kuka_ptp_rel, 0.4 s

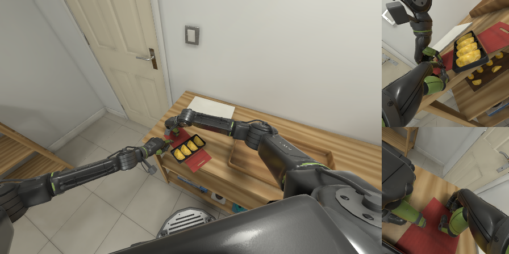R joints 56 22 -75 80 43 -50 28, 562 -23 -1, 2 1 -100, 84 55 2, 10, tips 17 29 106, 17 65 108, 7 43 74, -10 40 66, -22 39 60. L joints 57 41 -95 104 12 -26 56, 462 39 -11, 21 -22 -95, -65 69 -31, 0, tips 32 -78 94, 28 -110 121, 5 -40 64, -10 -38 59, -22 -38 54. Torso joints 448. Base. Head -14 50. Camera 98 -18 593, 62 -16 -77, -24 -97 0

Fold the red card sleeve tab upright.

R: PTP_REL {A1 1.14, A2 -0.18, A3 0.47, A4 0.41, A5 0.89, A6 -1.36, A7 -0.23}
R: GRIP(0.0)
L: PTP_REL {A1 -0.08, A2 -0.04, A3 0.01, A4 -0.12, A5 -0.05, A6 0.08, A7 0.02}
L: SET_index({index_x -0.1, index_y -0.9, index_z -0.4})
